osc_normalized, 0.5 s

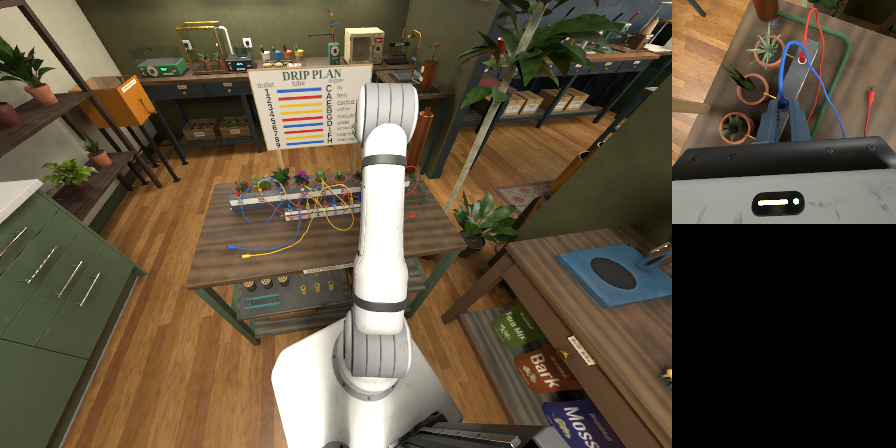R 622 -411 187, 13 -55 -82, -98 -19 -3, 11. Base. Head -26 49. Camera -6 115 719, 59 -29 -75, -45 -90 0

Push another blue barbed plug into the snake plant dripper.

[0.062, -0.068, -0.265, -0.113, 0.004, 0.035, 1.00, 0.000, 0.000, 0.000, 0.000, 0.000]
